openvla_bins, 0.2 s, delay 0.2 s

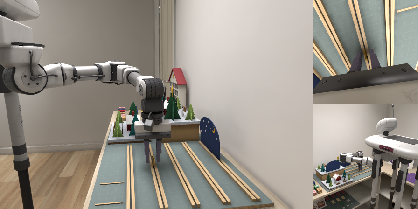R -12 173 699, 1 99 17, -99 4 -13, 24. Base. Camera 334, -1 -98 -17

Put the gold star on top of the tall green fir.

128 128 128 128 128 128 0 128 128 128
